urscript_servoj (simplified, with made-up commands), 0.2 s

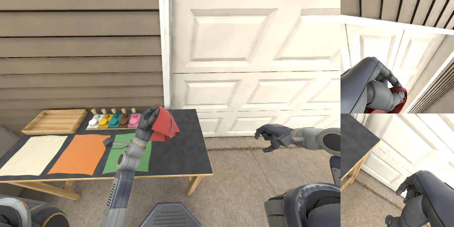R joints 106 57 -65 122 69 -89 2, 345 -405 235, 0 0 -100, 100 -1 0, 29, tips 15 17 125, 15 77 125, 6 44 74, -10 40 66, -21 39 59. L joints 24 -11 -34 112 130 -38 4, 407 26 395, -1 -64 76, -100 1 0, 0, tips 14 -39 123, 16 -53 125, 7 -45 63, -10 -43 56, -22 -42 51. Torso joints 610. Base. Camera 112 -6 673, 70 -3 -72, -4 -100 0
right: servoj([1.8585, 1.0009, -1.1325, 2.1326, 1.2056, -1.5552, 0.0344])
right: rq_move(179)
right: set_thumb([0.015, 0.017, 0.125])
right: set_index([0.015, 0.077, 0.125])
right: set_middle([0.006, 0.044, 0.074])
right: set_ring([-0.010, 0.040, 0.066])
right: set_little([-0.021, 0.039, 0.059])
left: servoj([0.4219, -0.1905, -0.6005, 1.9634, 2.2643, -0.6642, 0.0743])
left: rq_move(255)
left: set_thumb([0.014, -0.039, 0.123])
left: set_index([0.016, -0.053, 0.125])
left: set_middle([0.007, -0.045, 0.063])
left: set_ring([-0.010, -0.043, 0.056])
left: set_little([-0.022, -0.042, 0.051])
set_torso([0.610])
set_base([0.000, 0.000, 0.0000])

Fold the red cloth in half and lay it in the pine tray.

right: servoj([1.8565, 1.0021, -1.1327, 2.1359, 1.2040, -1.5562, 0.0389])
right: rq_move(178)
right: set_thumb([0.015, 0.016, 0.125])
right: set_index([0.015, 0.077, 0.126])
right: set_little([-0.022, 0.039, 0.059])
left: servoj([0.4228, -0.1908, -0.5972, 1.9634, 2.2634, -0.6674, 0.0782])
left: set_thumb([0.016, -0.050, 0.119])
left: set_index([0.018, -0.044, 0.121])
left: set_ring([-0.010, -0.042, 0.057])
left: set_little([-0.021, -0.042, 0.051])
set_base([-0.004, -0.032, -0.0001])
